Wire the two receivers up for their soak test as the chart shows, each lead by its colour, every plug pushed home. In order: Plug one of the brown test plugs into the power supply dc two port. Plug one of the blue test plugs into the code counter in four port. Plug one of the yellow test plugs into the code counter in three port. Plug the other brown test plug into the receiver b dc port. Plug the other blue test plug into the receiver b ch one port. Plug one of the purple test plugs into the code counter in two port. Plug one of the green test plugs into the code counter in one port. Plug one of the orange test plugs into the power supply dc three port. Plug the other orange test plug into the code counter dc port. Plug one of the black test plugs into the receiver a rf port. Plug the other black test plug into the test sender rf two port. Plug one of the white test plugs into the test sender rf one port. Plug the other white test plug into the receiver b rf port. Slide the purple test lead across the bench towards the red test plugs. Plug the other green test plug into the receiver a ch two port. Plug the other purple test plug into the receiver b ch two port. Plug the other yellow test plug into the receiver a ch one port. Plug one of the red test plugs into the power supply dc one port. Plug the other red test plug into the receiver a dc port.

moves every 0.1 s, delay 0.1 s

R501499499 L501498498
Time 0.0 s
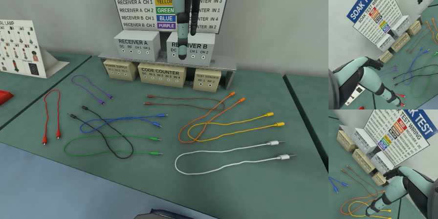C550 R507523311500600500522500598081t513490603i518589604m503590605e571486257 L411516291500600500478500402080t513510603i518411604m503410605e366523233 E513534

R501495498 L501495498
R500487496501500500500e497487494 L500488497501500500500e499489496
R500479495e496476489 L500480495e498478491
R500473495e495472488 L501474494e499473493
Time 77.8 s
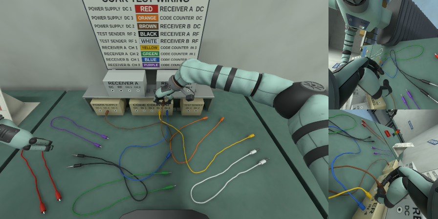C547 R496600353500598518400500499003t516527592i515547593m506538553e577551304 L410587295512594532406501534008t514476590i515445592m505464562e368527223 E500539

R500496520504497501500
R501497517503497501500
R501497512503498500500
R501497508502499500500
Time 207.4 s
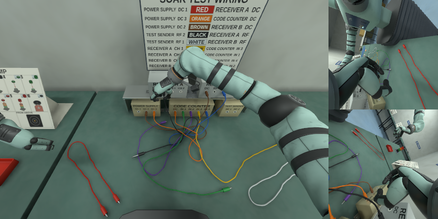C547 R494592348492597521406500467008t516524590i515554591m506536560e574560303 L410588295512594532406501534008t515475590i514445592m505464562e372517226 E500539

R492510475501482501500
R491510476501482501500
R492511477501483501500m500500501
R492512478501483501500
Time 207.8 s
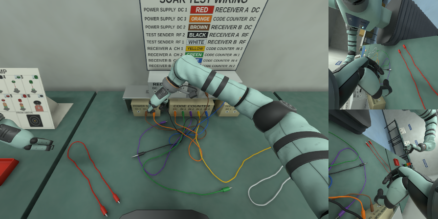C547 R490597338485597520419500442008t515525590i515554591m506536562e572565303 L410588295512594532406500534008t515475590i514445592m505464562e372517226 E500539

R491511478501482501500
R491511478501482501500
R490513479501482501500
R490513479501482501500
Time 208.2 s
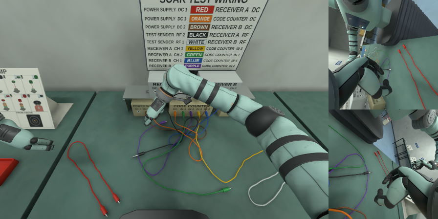C547 R486602329479596518435500424008t515525590i515554591m506536562e568569302 L410588295512594532406501534008t515475590i514445592m505464562e372517226 E500539

R490513480501483502500
R489513481501483502500
R489514481501482502500
R489515482501482502500
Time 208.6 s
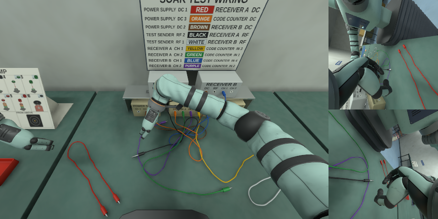C547 R480610319472595512461500408008t515525590i515554591m506536562e562574302 L410588295512594532406500534008t515475590i514445592m505464562e372517226 E500539

R489516483501483501500
R490516484500483501500
R492516487500485502500
R495515490501488502500
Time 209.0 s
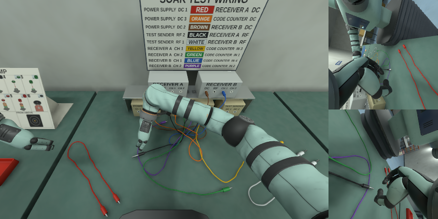C547 R475617313468595504485499401008t515525590i515554591m506536562e553577300 L410588295512594532406500534008t515475590i514445592m505464562e372517226 E500539

R498515494501492501500
R500515497500496500500
R501510498500498500500
R501504499
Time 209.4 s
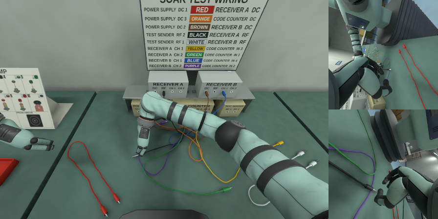C547 R473625310466594500499499400008t515525590i515554591m506536562e549581298 L410588295512594532406500534008t515475590i514445592m505464562e372517226 E500539

hold
hold
hold
R501508498500498500500t499497500i499503500
R501518497501496500500
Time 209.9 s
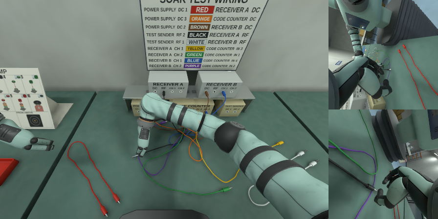C547 R473626310466594500499500400008t515525590i515554591m506536562e548581298 L410588295512594532406501534008t515475590i514445592m505464562e372517226 E500539

R501520498501496500500
R501516499500496500500i500501500
R501512498
R501510498
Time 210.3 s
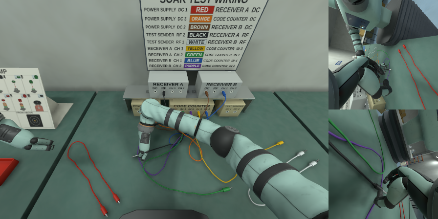C547 R473634310466594498505500400012t514522590i514557592m506536562e545585296 L410588295512594532406500534008t515475590i514445592m505464562e372517226 E500539

R501507499
R501504499
R501501499
hold
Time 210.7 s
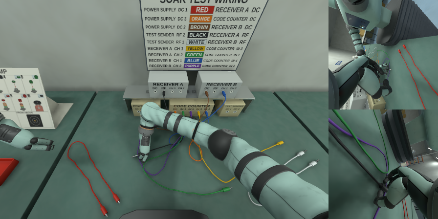C547 R473638309466594498506500400012t514522590i514557591m506536562e544586295 L410588295512594532406500534008t515475590i514445592m505464562e372517226 E500539

R501501500
hold
Rt500500501i500500502
hold
Rt500502501i500498502
R503499500t500504500i500496501
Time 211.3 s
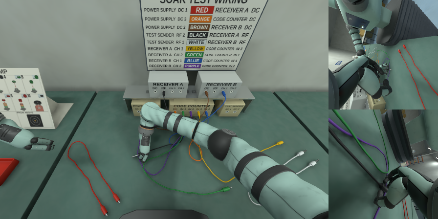C547 R473638310466594498505500400012t514522590i514557591m506536562e544586295 L410588295512594532406500534008t515475590i514445592m505464562e372517227 E500539

R505497500t501504500
R504497499t501504500i501495500
Ri501495500
Ri501495500
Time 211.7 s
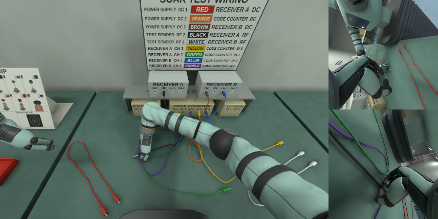C547 R474638309466594498505500400006t515526590i515553592m506536562e545586295 L410588295512594532406501534008t515475590i514445592m505464562e372517226 E500539

Rt500502500i501495500
Rt500498499i500499499
Rt500501498i500497498m500500498
R501496500t500503498i500496497m500500497
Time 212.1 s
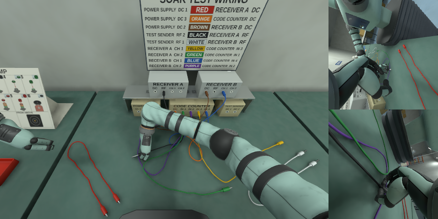C547 R474637309466594498505500400004t515526591i516550592m506536562e545586295 L410588295512594532406500534008t515475590i514445592m505464562e372517226 E500539

R501493499t500504498
R501490499t501505498i501495498m500500497
R501489499m500500497
Rt500505499
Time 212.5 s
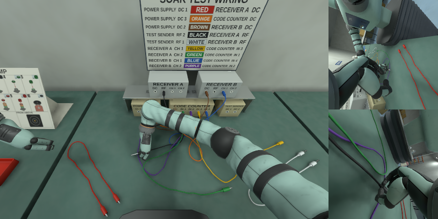C547 R474635310466594498505500400003t515527589i515549591m506536559e546585295 L410588295512594532406501534008t515475590i514445592m505464562e372517226 E500539

R501497499t500505499i501494497m500500497
hold
Rt500506499m500500497
Rt500506498
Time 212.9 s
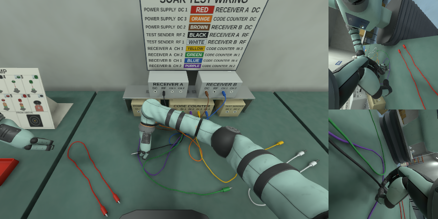C547 R474634309466594498505500400002t515527590i515549592m506536556e546585296 L410588295512594532406501534008t515475590i514445592m505464562e372517226 E500539

R501503499i501493496
R501507499m500501499
R500506498m500501499
R501504499
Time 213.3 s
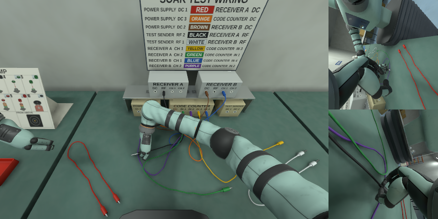C547 R474636309466594498505500400002t515528590i515549592m506537554e546586295 L410588295512594532406501534008t515475590i514445592m505464562e372517226 E500539

R501502499501500500500m500501499
R501500499i502492496
hold
hold
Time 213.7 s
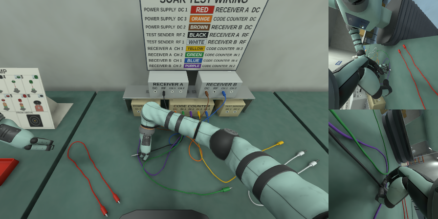C547 R474637309466594499506500400003t515528590i516549592m506538553e545586295 L410588295512594532406501534008t515475590i514445592m505464562e372517226 E500539

Rt500503499i500496498
Rt501500500i499500500
Rt500499500i499501500
Rt500498500i499502500
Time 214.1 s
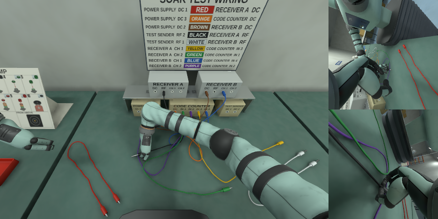C547 R474637309466594499505500400003t515527590i516549592m506538553e545586295 L410588295512594532406501534008t515475590i514445592m505464562e372517226 E500539

Rt500498500i500503499
Rt500497500i500503499
Rt499494500i499507499m500499504
Rt499496501m500498506
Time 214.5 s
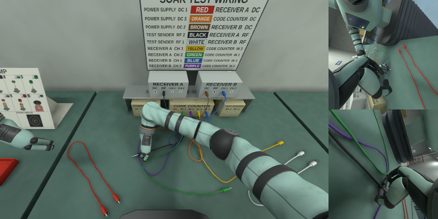C547 R474637309466594499505500400008t515524590i515552592m506538553e545586295 L410588295512594532406501534008t515475590i514445592m505464562e372517226 E500539

Rm500499507
Rm500500505
Rm500500504
hold
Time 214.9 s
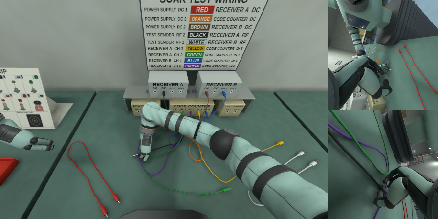C547 R474637309466594499505500400013t514521591i514557591m506536559e545586295 L410588295512594532406501534008t515475590i514445592m505464562e372517226 E500539

hold
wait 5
R500498499500498500500
R499498499500495501500
R498498499500494501500
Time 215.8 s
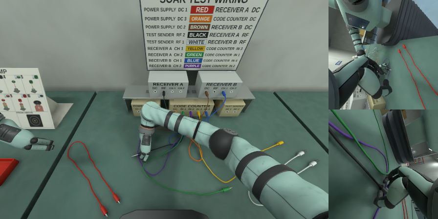C547 R474637309466594498508500400013t514521591i514558591m506536562e545586295 L410588295512594532406500534008t515475590i514445592m505464562e372517226 E500539

R498499498500494500500
R498499498500494500500
R498498499500495500500
R499498499500497500500
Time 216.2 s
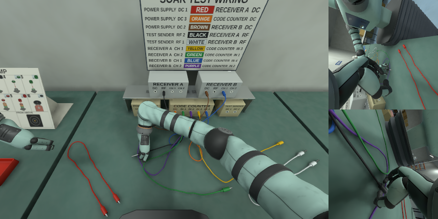C547 R473637309466594494516500401013t514521591i514558591m506536562e541585295 L410588295512594532406501534008t515475590i514445592m505464562e372517226 E500539

hold
hold
Rt501503499i501497500
Rt501505499i501495500
Rt501505500
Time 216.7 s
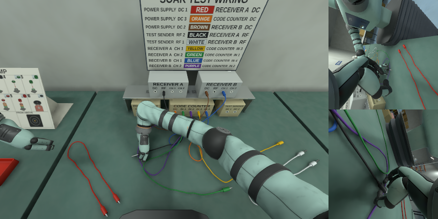C547 R473637309466594493519500402012t514522591i515556591m506536562e539584294 L410588295512594532406500534008t515475590i514445592m505464562e372517226 E500539

Ri500495500
Ri500495500
Rt500501500i500495500
Rt500502500i501495500
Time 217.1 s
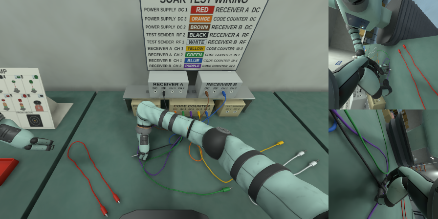C547 R473637309466594493519500402005t515526591i515550592m506536562e539584294 L410588295512594532406501534008t515475590i514445592m505464562e372517226 E500539

Rt500499499i500499499
Rt500502498i500498498m500500499
Rt500505497i501496497m500500497
Ri501495497
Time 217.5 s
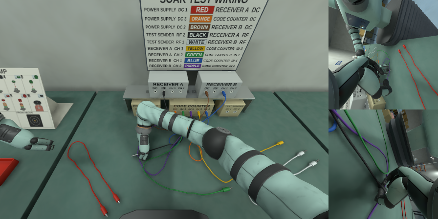C547 R473637309466594493519500402004t515526590i515549591m506536561e539584294 L410588295512594532406501534008t515475590i514445592m505464562e372517226 E500539

Rt500506498i501493498m500500497
Rt501506498i501493497m500500497
hold
Rt501507498m500500497
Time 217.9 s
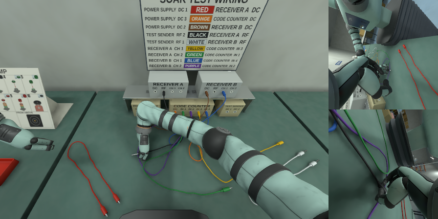C547 R473637309466594493519500402002t515527590i515548592m506536558e539584294 L410588295512594532406501534008t515475590i514445592m505464562e372517226 E500539

hold
hold
R501496499i501493496m500500498
R501493499
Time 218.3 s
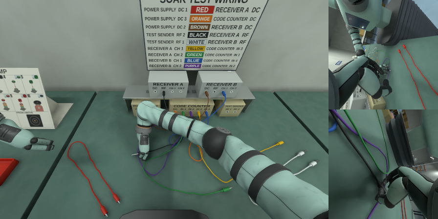C547 R473637309466594493519500402002t515527590i515548592m506536555e539584294 L410588295512594532406501534008t515475590i514445592m505464562e372517226 E500539

R501491499
R502489499
Rm500501499
R501497499
